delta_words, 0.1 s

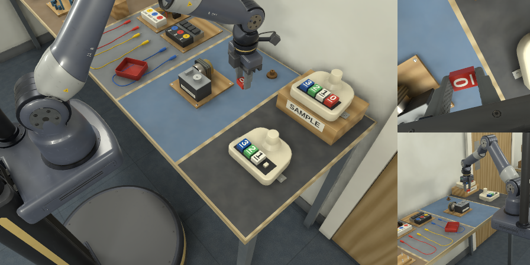R 95 668 725, 0 100 0, 45 0 -89, 35. Base. Camera 790, -5 78 62, 100 6 0

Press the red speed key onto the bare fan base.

R right 11 near 58 cw 17 close 35
